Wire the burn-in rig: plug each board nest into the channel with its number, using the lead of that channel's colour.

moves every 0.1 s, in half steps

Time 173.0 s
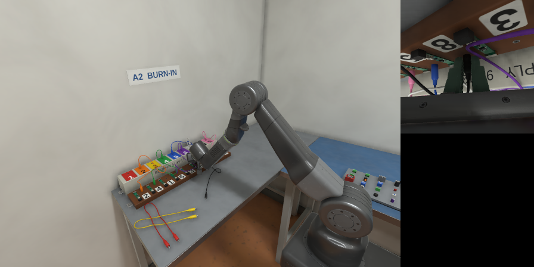C523 R484640481486570570402500481010e539532402

R502502499
R502498499
hold
hold
R502498499498500501510
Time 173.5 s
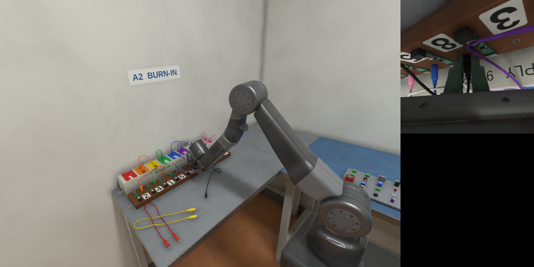C523 R484640481486571569402500480010e539531401

hold
R502500499500500500500
hold
hold
hold
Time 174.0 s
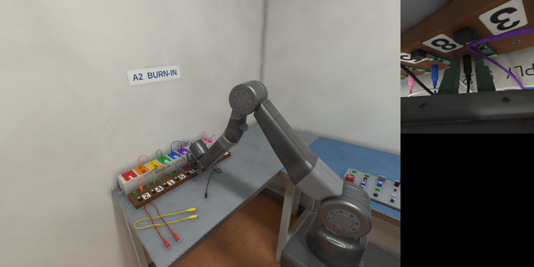C523 R484640481486571569402500480020e539531401

R502498499500500500508
hold
R501496494
R505476479
R510456462497500499509
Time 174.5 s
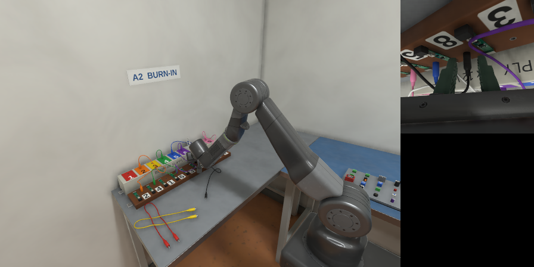C523 R484638479486571569402500480028e540529399

R515448441486504500500
R517454425472506498500
R517474425461506495500
R515496434453508496500
R516508438449510496500
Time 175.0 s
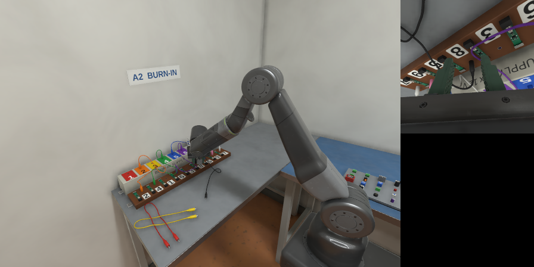C523 R489629461492590544401497487037e545519387

R514508432445510494500
R515508427441512495500
R514506425438512494500
R515504427437512497500
R515500427438510498500
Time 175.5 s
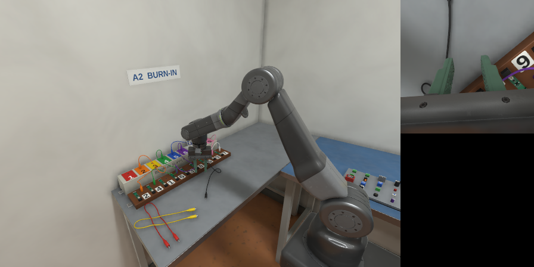C523 R492631443497600497400497498037e546520389

R514498425438510501500
R514498428438512501500
R513498431438512501500
R513500431440510500500
R513512441447510500500
